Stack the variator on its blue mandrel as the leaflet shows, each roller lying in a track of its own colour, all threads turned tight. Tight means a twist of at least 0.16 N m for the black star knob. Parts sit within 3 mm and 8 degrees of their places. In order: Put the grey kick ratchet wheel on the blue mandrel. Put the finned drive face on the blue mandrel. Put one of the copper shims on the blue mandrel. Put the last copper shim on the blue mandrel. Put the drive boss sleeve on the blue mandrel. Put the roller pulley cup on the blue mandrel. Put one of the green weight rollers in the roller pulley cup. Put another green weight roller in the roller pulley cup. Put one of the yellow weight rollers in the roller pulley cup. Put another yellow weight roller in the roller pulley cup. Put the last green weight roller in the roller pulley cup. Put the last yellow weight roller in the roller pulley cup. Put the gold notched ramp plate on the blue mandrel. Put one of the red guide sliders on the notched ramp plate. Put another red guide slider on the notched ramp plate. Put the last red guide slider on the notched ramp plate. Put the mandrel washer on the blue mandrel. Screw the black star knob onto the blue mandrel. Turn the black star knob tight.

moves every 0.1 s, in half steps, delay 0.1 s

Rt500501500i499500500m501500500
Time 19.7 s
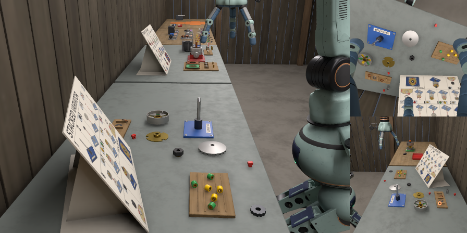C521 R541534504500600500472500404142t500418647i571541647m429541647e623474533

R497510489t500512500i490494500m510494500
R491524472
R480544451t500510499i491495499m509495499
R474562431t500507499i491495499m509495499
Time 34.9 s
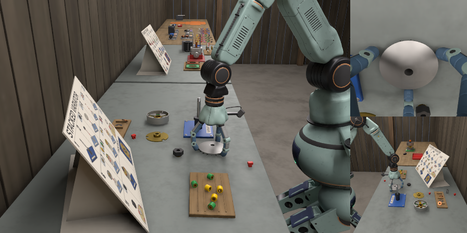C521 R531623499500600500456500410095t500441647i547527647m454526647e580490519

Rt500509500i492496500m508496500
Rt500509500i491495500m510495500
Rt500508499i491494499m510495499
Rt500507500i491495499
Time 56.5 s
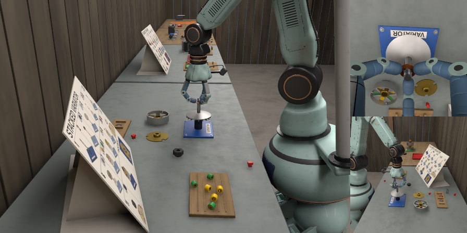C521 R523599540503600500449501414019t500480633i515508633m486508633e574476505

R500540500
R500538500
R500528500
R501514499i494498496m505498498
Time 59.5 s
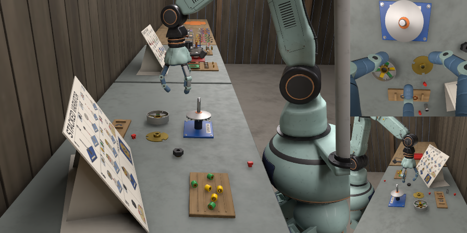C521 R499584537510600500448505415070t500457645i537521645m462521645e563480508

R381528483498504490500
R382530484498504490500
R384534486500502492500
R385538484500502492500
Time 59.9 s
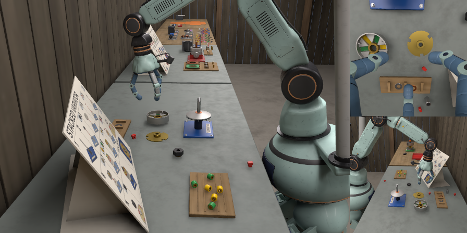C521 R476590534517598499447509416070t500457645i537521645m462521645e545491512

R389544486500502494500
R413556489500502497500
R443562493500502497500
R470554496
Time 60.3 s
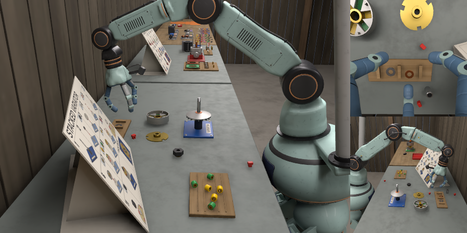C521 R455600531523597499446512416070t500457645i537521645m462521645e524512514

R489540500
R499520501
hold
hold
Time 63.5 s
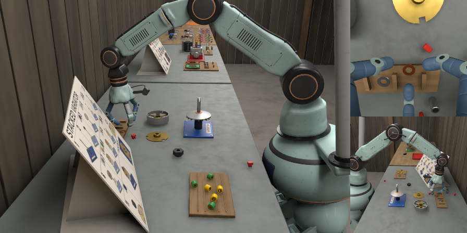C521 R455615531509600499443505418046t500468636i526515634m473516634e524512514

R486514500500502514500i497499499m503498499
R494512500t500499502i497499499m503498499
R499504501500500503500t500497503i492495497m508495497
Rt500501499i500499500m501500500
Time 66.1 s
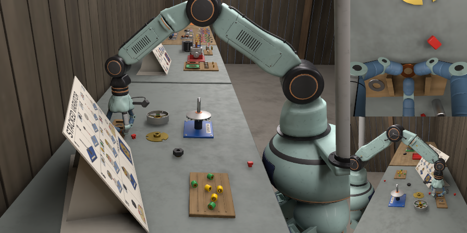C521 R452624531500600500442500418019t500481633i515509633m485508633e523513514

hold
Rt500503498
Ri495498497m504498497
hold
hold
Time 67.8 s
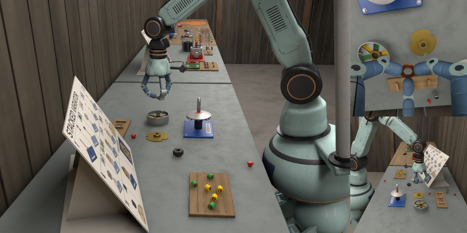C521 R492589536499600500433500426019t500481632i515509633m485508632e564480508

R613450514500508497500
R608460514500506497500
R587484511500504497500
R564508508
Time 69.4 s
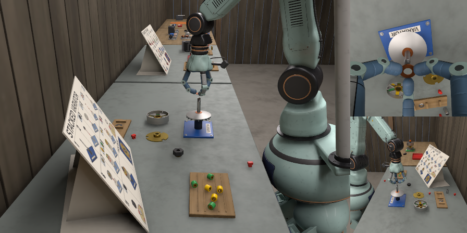C521 R522591540501600499429500430019t500481632i515509633m485508632e580475502

hold
R500500500
hold
hold
R500504500
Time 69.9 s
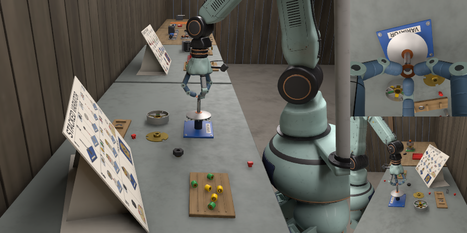C521 R522593540500600498428499430019t500481632i515509633m485508632e578475503

R501510501
R501514501
R501514499t500502499i496496496m505499497
R501514499
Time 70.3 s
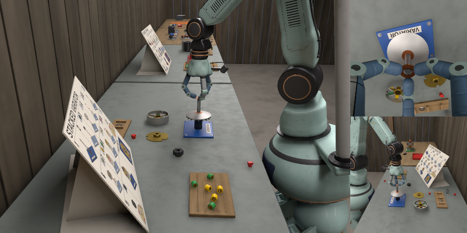C521 R522595540500600498428499430019t500481632i515509633m485508632e577476504

R500516500
R500524500i496499498m504497498
R500532500
R501542501
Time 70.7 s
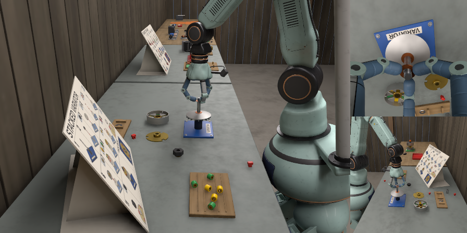C521 R522598540500600498428499430019t500481632i515507631m486509631e575476505

R501538501
R500530500
R500520500
R500510500m503496497
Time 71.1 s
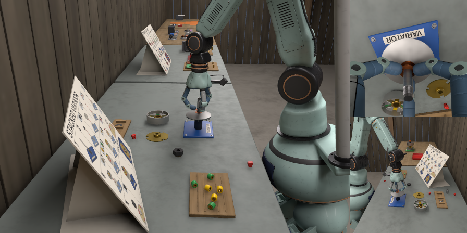C521 R522606540500600498428499430019t500481632i514508632m486509632e569478508

hold
hold
R501500501t500502499i497499499m503497498
Rt500501500i499500500m501499500
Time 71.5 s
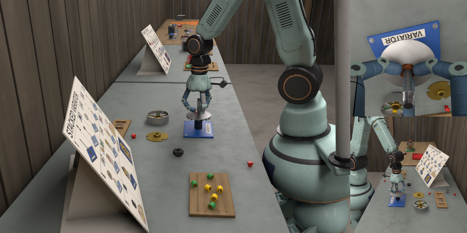C521 R522608540500600498428499430019t500481632i514508631m486509632e568479509

Rt500499500i501500500m499500500
Rt500496500i503502500m497502500
Rt500494501i505503500m495503500
Rt500495500i506504500m493503500
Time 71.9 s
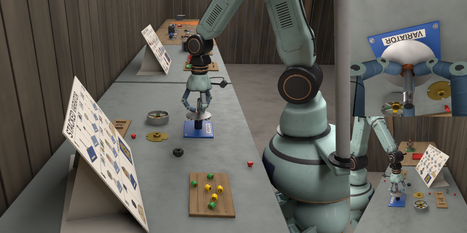C521 R523608540500600498428499430021t500479632i515508632m485510632e568479509

Rt500498500i505503501m495502500
hold
hold
hold
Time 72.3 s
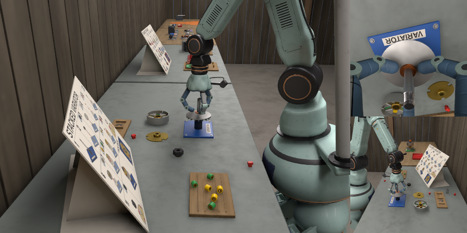C521 R523608540500600498428499430034t500475633i521512633m479513632e568479509

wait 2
R500478500
R500452500
R501426499
R499410499
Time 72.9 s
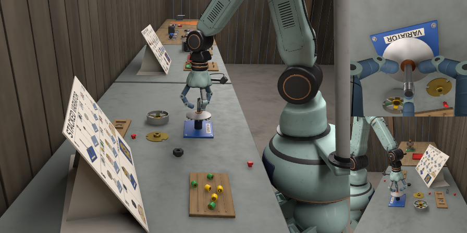C521 R523603540500600498428499430034t500475633i522512633m478513632e572477507

R487416496500498497500
R470432494500494497500
R439460486500490500500
R412484479500486500500
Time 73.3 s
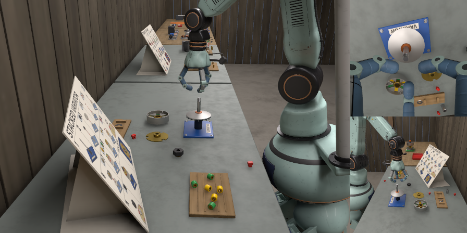C521 R520585539501600498430499429034t500475633i522512633m478513632e581475502

R393502476500482500500
R386512474499480501500
R386518472499476501500
R388522473500474503500
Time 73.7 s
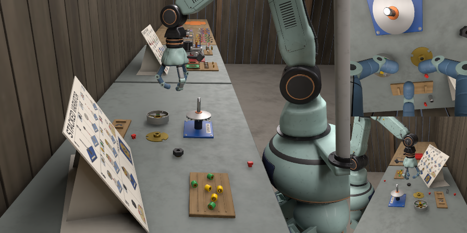C521 R498584534501600499440500420034t500475633i522512633m478513632e567479507

R388522473500472503500
R389522474500472503500
R388524473500470503500
R389526474500472503500
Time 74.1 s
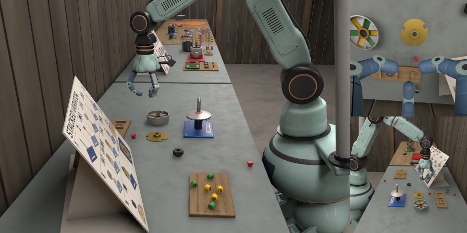C521 R470589528501600499460500408034t500475633i522512633m478513632e543492510

R389526474500474503500
R388528473500474503500
R388534473500476503500
R393540476500480503500
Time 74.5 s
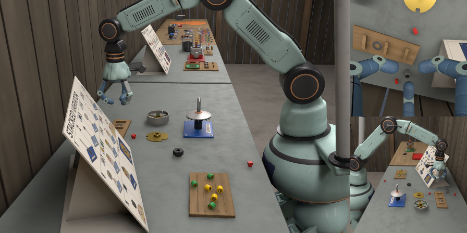C521 R448594523501600500477500403034t500475633i522512633m478513632e529504509

R412552482501484501500
R437560487501488501500
R466554492
R489538497
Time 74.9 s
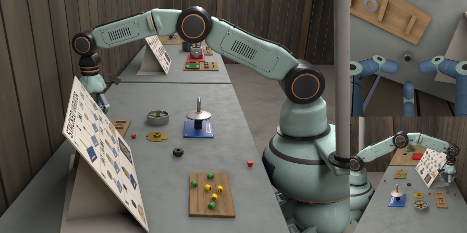C521 R430604519502600501489501401034t500475633i522512633m478513632e514527508

R499520501
R500506503499498501500
hold
R500500500
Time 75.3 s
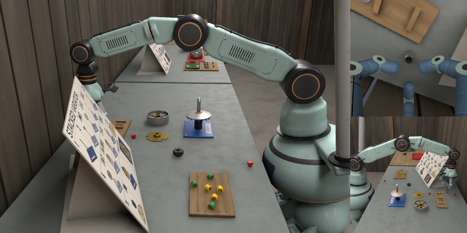C521 R428610518501600500490500400034t500475633i522512633m478513632e512530508

R500504500
R500520500
R500540500
R500550500
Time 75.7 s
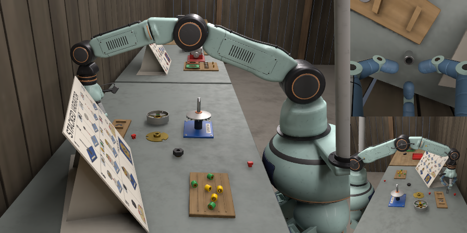C521 R428612518500600500491500400034t500475633i522512633m478513632e512532509

R501548499
R500538500500502503500
R500528500
R500516500500500500500
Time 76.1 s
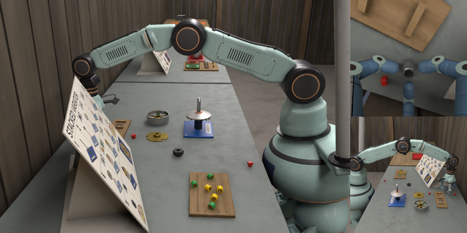C521 R428621518500600500490500401034t500475633i522512633m478513632e511534509

hold
R500500500
hold
Rt500506500i496498500m504497500
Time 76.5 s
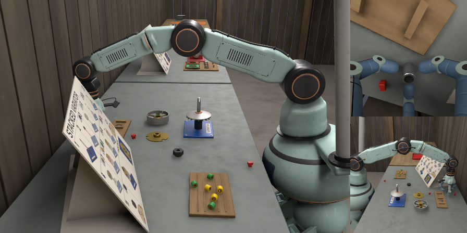C521 R428623518500600500490500401034t500475633i522512633m478513632e511535509

hold
Rt500505500i495498500m504498500
Rt500503500i495498500m504498500
Rt500503500i496497500m504498500
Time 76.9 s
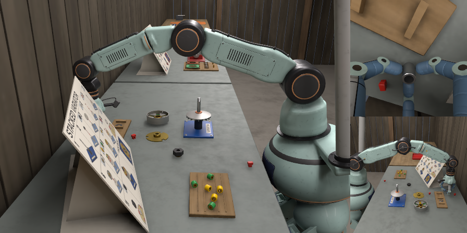C521 R428623518500600500490500401023t500481633i517510633m482510632e511535509

Rt500503500i496497500m504498500
Rt500504500i496497500m504498500
Rt500500499i498499499m501499499
Rt500501498i496498497m504498497
Rt500504496i493496494m506496495
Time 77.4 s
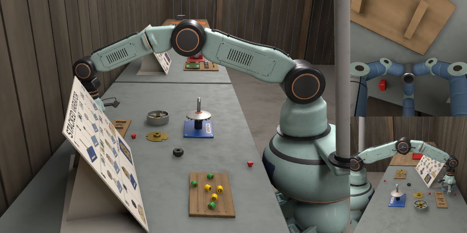C521 R428623518500600500490500401017t500484633i514508634m485508633e511535509

Rm507496495
hold
Rt500504498
Ri495497497m506497497
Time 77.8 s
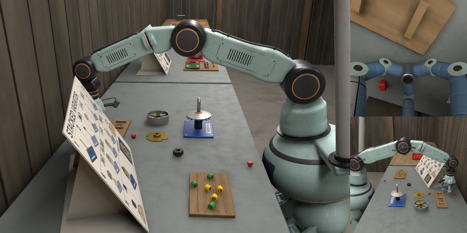C521 R428623518500600500490500401015t500484632i513507632m486508632e511535509

hold
R500498500
R500484500
R501466501
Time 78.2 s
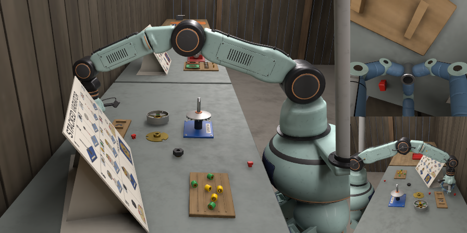C521 R428623518500600500490500401015t500484632i513507632m486508632e511535509

R513450504
R530438506
R558432514500498500500
R585432521
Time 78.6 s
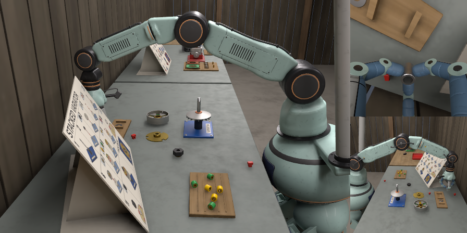C521 R431613519500600500490500401015t500484632i513507632m486508632e514526509

R602436523
R608442526500496497500
R610448527
R612450527500496497500
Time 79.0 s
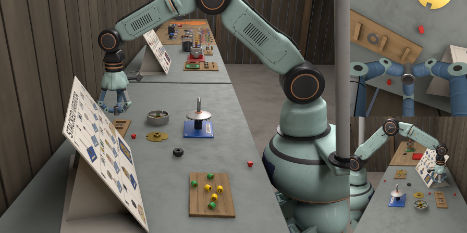C521 R452599524499600500492500400015t500484632i513507632m486508632e531502510

R612452527500496497500
R611454526500496497500
R611454526500496497500
R614452528501496499500
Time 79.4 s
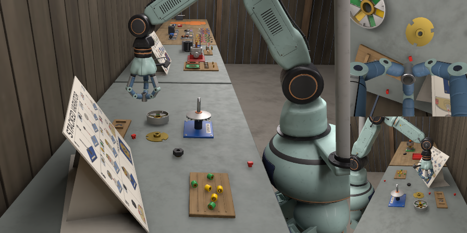C521 R476589529499600500495500400015t500484632i513507632m486508632e551486509

R611454529
R612458527500496497500
R612462527
R605470526
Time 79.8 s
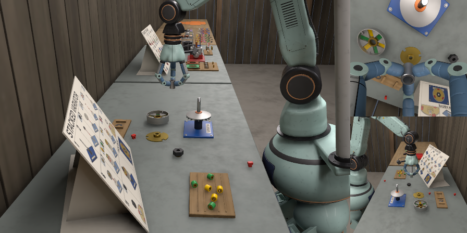C521 R501579535499600500497500400015t500484632i513507632m486508632e573477505

R585492521500498497500
R564512517
R537526510
R513530504
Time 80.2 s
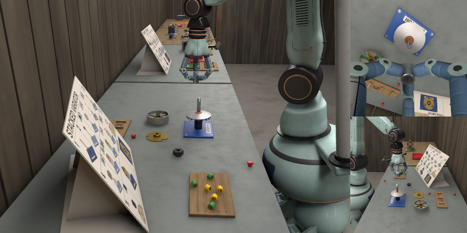C521 R521577539500600500499500400015t500484632i513507632m486508632e586474499

R501520501
hold
hold
Ri496496497m506496496
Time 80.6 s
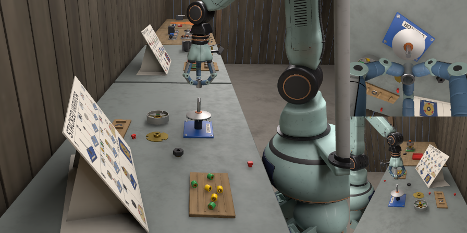C521 R522581540500600500499500400015t500484632i513507632m486508632e585474499

R500504500
R503522500501500501500
R503540500
R501542499500500503500
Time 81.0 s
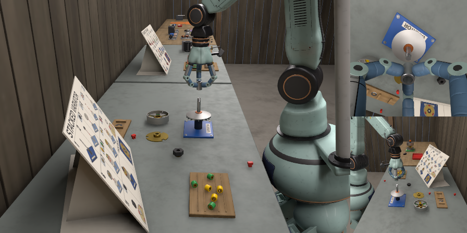C521 R523584540500600501499501400015t500484632i513507632m486507632e585474499

R500538500
R500528500501500501500
R500520500
R500516500
